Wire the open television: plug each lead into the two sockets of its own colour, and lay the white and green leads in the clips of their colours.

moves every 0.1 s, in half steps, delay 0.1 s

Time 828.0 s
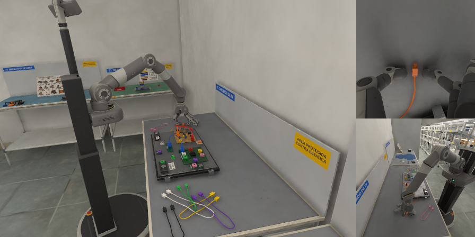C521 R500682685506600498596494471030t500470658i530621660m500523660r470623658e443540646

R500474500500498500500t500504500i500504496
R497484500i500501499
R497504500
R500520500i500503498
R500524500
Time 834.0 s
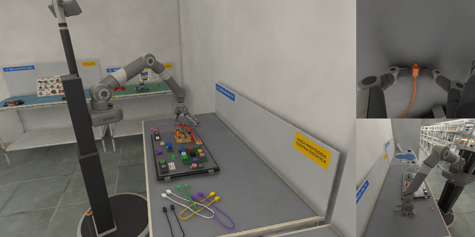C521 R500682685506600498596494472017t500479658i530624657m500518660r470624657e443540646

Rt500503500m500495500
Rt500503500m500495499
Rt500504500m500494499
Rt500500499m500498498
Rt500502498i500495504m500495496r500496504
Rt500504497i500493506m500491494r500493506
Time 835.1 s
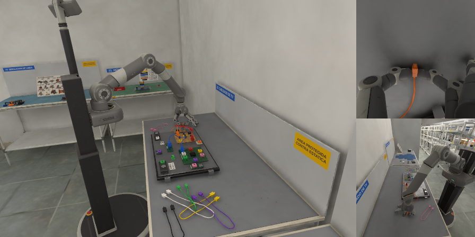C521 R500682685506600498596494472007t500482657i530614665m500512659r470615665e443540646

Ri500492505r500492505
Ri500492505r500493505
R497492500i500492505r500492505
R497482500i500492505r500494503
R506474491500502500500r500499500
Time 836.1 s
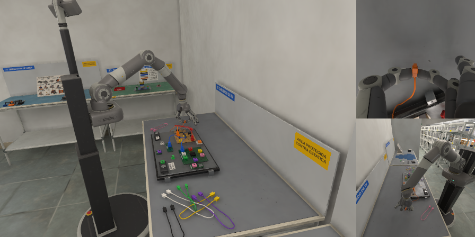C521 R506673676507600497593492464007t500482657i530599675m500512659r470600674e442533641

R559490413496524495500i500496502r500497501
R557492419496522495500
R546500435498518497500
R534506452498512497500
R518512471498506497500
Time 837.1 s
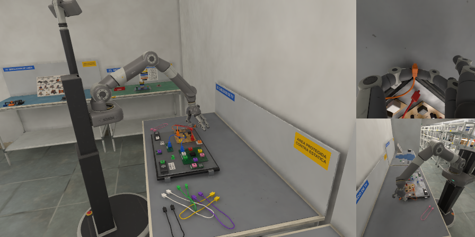C521 R524673650510599492581487443007t500482657i530594677m500512659r470596676e449536631

R500510500491502504500
R500522500484502509500
R498528501493500500500
R499522498508498487500
R498514497521494479500
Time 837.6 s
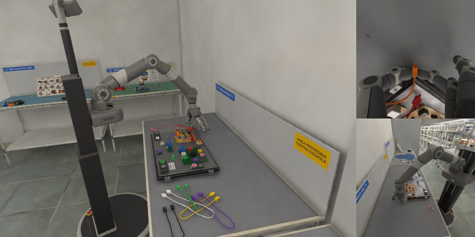C521 R524677650509599487581485444007t500482657i530594677m500512659r470596676e450541635

R498510497529494475500
R498508497532494473500
R498506497535492473500
R498504497536492475500
R502502496536492475500
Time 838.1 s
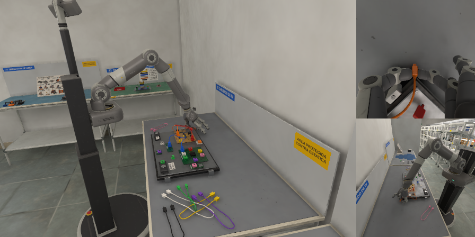C521 R524679650532594515581481444007t500482657i530594677m500512659r470596676e452532622

R500502497538492474500e536520362
R499500498536492475500
R500498500531492481500
R502498499523494487500
R499500498512498493500
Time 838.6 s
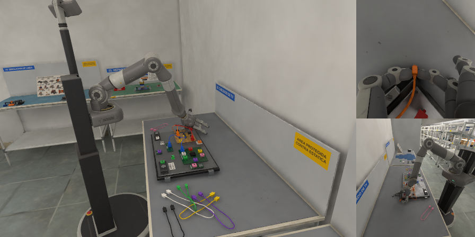C521 R524679651548577542581481444007t500482657i530594677m500512659r470596676e460537591

Rt500506497m500492497r500499500
hold
hold
R502486499t500508496i500503499m500489495r500502499
R504468502t500514492i500506497m500478487r500505498
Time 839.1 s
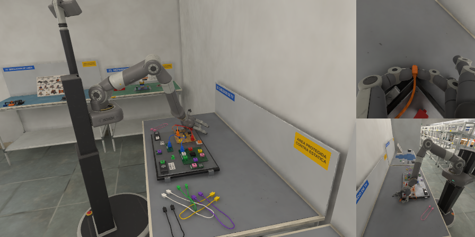C521 R524678651549575545581481444007t500482657i530594677m500512660r470595676e460539585

R502442503501500502500t500521486i500504498m500468476r500504498
R502424503498502507500t500521486i500500499r500501500
R504426502494502519500t500522485i500498501m500467475r500498501
R504438502491502532500i500497501r500497502
R507446500488504537500
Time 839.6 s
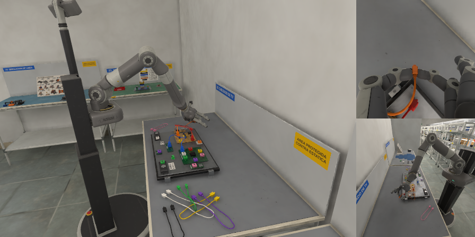C521 R525662651542580542581488443005t500483657i530597675m500511659r470598675e454527583

R507446500486504538500
R503430500488502537500
R503400500490502530500e476462521
R502382496490502517500e460444523
R497380492493504498500e441432515
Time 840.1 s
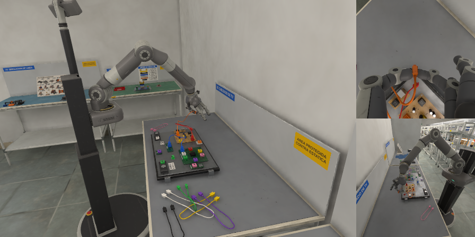C521 R526641650517593532580506440005t500483657i530595676m500512660r470596676e448519585

R496398475492508486500e431430512
R498422451486516488500e434438520
R498450428478524497500e449456529
R499478406472530506500
R501494389469534516500
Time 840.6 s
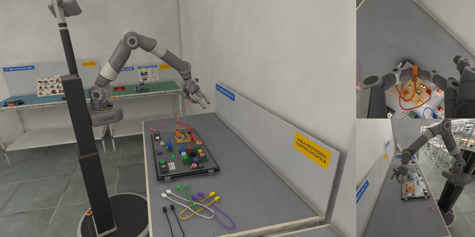C521 R525619637526595515570492429005t500483657i530595676m500512660r470596676e432502590

R502500380471538525500
R505502378471540532500
R505502378473540538500
R507506380477540543500
R506514382482538546500
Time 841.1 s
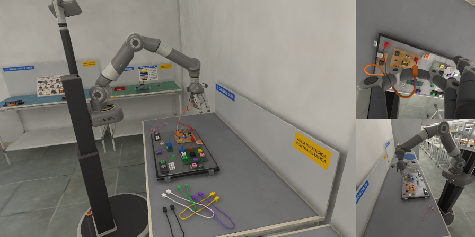C521 R525619603499599486543488411005t500483657i530595676m500512660r470596676e436506595

R504530396485534544500
R502556423489526536500e576604500
R501582452494518525500
R500606477496510515500
R502618489497506510500
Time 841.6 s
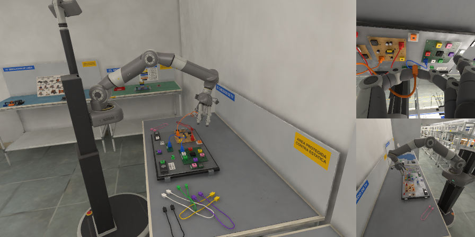C521 R525633582464591482523490403005t500483657i530595676m500512660r470596676e456531593

R501616494
R499602498500502503500
R499578498
R500556497
R500532500
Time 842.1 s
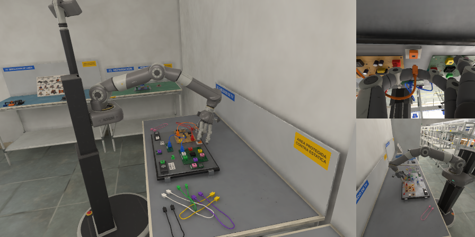C521 R525660581459589482520490403005t500483657i530595676m500512660r470596676e465551593

R500516500
hold
hold
hold
R500504503
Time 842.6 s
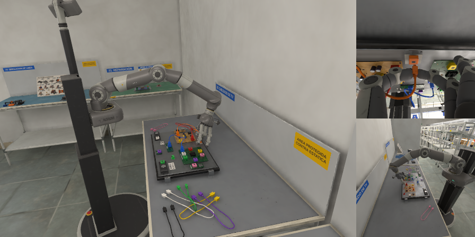C521 R525663580459590482520490403005t500483657i530595676m500512660r470596676e466554593

R502508506500498497500
R502510503
R500506500
R499506498
R497506500
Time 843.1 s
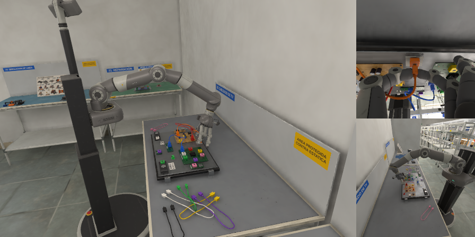C521 R525665581461590482521490403005t500483657i530595676m500512660r470596676e466554593

R497506500
R498506501
R500506500
R500506500
hold
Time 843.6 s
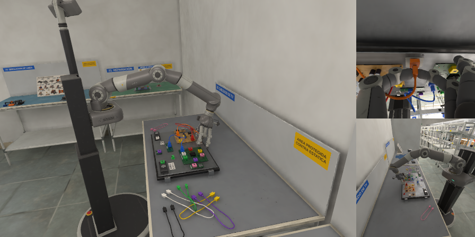C521 R525666581461590482521490403005t500483657i530595676m500512659r470596676e466555593

hold
R497518500
R494528499
R494526499
hold
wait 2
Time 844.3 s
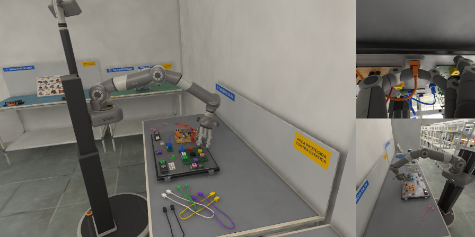C521 R524667581461590482521490403006t500483656i530595676m500512659r470596676e466555593

R497512500
R497506500
R498502501500500500500
R498498501t500521487i500499501m500466474r500499500
R498496501
hold
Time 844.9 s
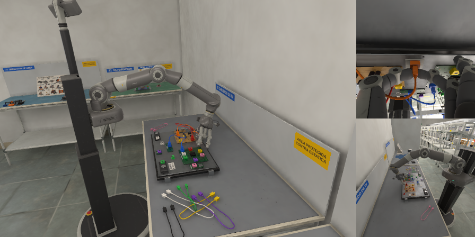C521 R525667581461590483521490403005t500483657i530595676m500512660r470595676e466555593

hold
Rt500511493m500480488
Rt500500499m500499500
Rt500498500i500501500m500501500
Rt500497500m500502500
Rt500496500m500502500
R500500500t500492500i500508496m500508499r500509496
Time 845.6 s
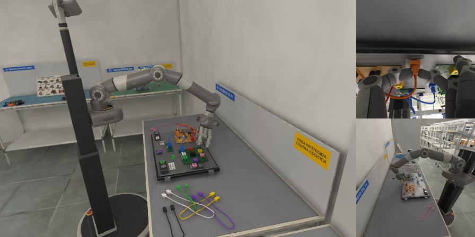C521 R525667581461590482521490403010t500481657i530596676m500514661r470595676e466555593

Ri500518489m500510499r500517491
Rt500496500i500520487r500517491
Ri500519487m500504500r500516489
Rt500500501i500514490r500514490
Ri500509493m500499501r500512491
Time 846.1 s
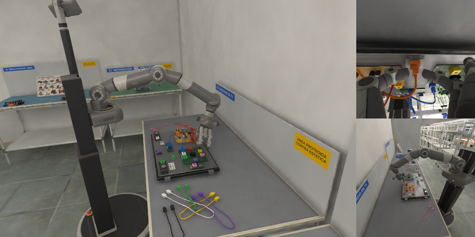C521 R525667581461590482521490403026t500475657i530615665m500524660r470612667e466555593

hold
Ri500502498m500499500r500503497
Rr500502498
hold
R504494502i500503497
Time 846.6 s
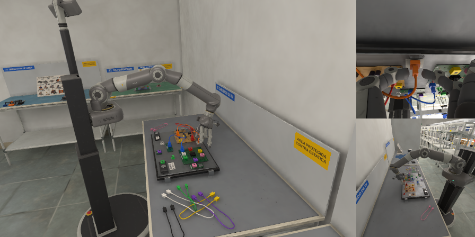C521 R525667581461590482521490403025t500474658i530623659m500523660r470624657e466555593

R512482503i500503497
R523468507499500498500
R531456511501500494500
R536446521503498490500e493478498
R537442532505496486500
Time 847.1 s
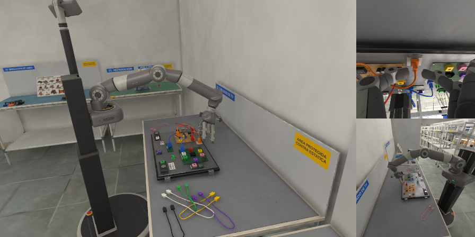C521 R530659583464592483521490403025t500474658i530622659m500523660r470624657e466554594

R531448551507494482500
R521460574507490480500
R508472594508486481500
R494482608508484484500
R481494614509482486500
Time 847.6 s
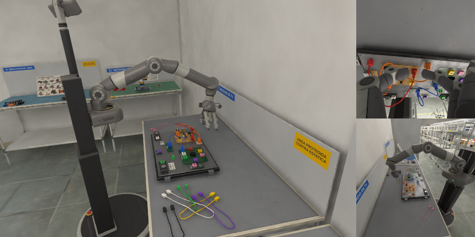C521 R537648603481597486529492405025t500474658i530622659m500523660r470624657e461541598

R471502617509480486500
R467508608508482487500
R462512596506484488500e475466527
R468512574506488491500
R477508550505492494500
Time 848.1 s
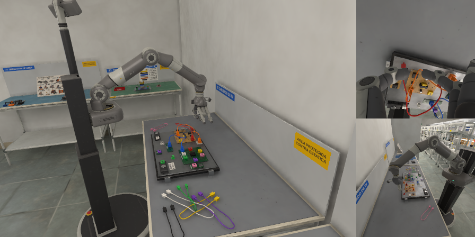C521 R528650632495599491544494410025t500474658i530622659m500523660r470624657e454529609

R486504528504496495500
hold
R498500501
hold
hold
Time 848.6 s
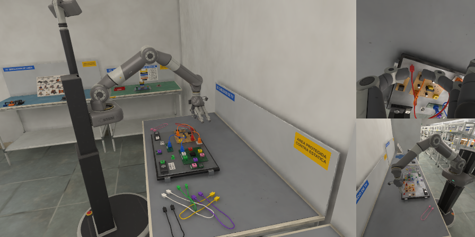C521 R526650637499600492546494411025t500474658i530622659m500523660r470624657e452526611

R490516497508496487500e492478473
R480534493515492474500
R474542489520490470500
R474548492518492471500
R478544494514494479500
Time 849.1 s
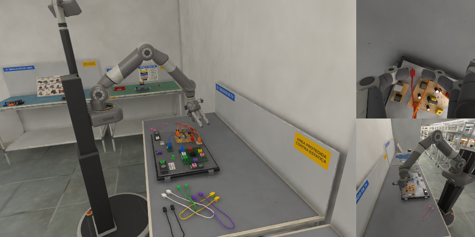C521 R522659636519598505550495414025t500474658i530622659m500523660r470624657e448520604

R485530496509496488500
R494516495
hold
hold
hold
